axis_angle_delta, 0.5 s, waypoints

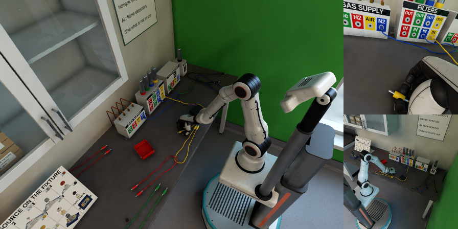R 566 -43 838, 17 33 -93, 89 -46 0, 1, tips 25 49 154, 26 82 157, 9 61 105, -14 57 94, -31 56 84. Base. Camera 72 743 2049, 39 -55 -73, -85 -51 -7

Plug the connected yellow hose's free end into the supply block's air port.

position: -0.1 0.0 -0.1; rotation: 0.15 0.75 0.64 0.1; gripper: 0.0; thumb: 0.3 2.1 -1.0; index: 0.4 -2.0 -1.1; middle: 0.0 0.0 -0.9; ring: 0.0 0.0 -0.8; little: 0.1 0.2 -0.6
base: 0.0 0.0 0.0
